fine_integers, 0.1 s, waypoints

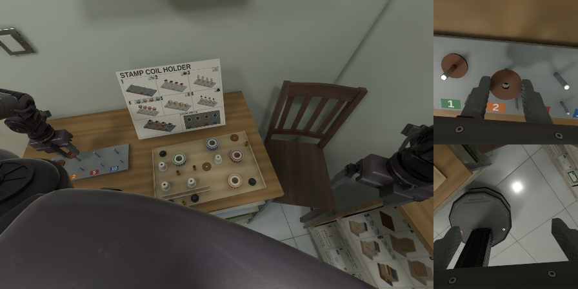R 372 -241 293, 0 0 -100, 0 -100 0, 110. L 229 716 77, -1 0 -100, 57 -82 0, 37. Base. Head 22 58. Camera 118 29 726, 49 20 -85, 38 -93 0
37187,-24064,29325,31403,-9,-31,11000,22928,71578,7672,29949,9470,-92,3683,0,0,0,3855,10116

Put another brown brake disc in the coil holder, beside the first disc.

37196,-24176,29297,31412,-16,-20,11000,22910,71526,7231,29991,9421,-58,48,27,-14,-11,3986,10108
